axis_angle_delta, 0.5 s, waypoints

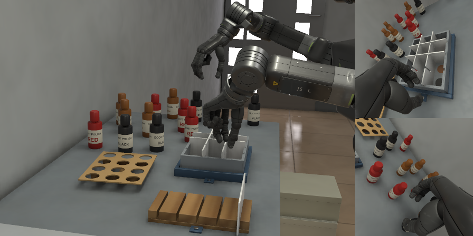R 529 -168 985, 0 0 -100, 98 21 0, 44, tips 15 17 124, 23 76 125, 6 76 125, -10 40 66, -21 39 60. L 556 305 911, -1 -6 -100, -33 94 -5, 22, tips 15 -29 124, 23 -65 126, 6 -65 125, -10 -40 66, -21 -40 59. Base. Camera 767 1329 1243, -9 -96 -26, -100 8 2

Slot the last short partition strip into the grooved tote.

right position: 0.0 0.0 -0.1; gripper: 4.4; thumb: 0.0 0.0 0.0; index: 0.0 0.0 0.0; middle: 0.0 0.0 0.0; ring: 0.0 0.0 0.0; little: 0.0 -0.1 0.0
left position: 0.4 14.6 -0.1; rotation: 0.07 0.01 1.00 40.9; thumb: 0.0 0.1 0.0; middle: 0.0 0.1 0.0; ring: 0.0 0.0 0.0; little: 0.0 0.1 0.1
base: 0.0 0.0 0.0
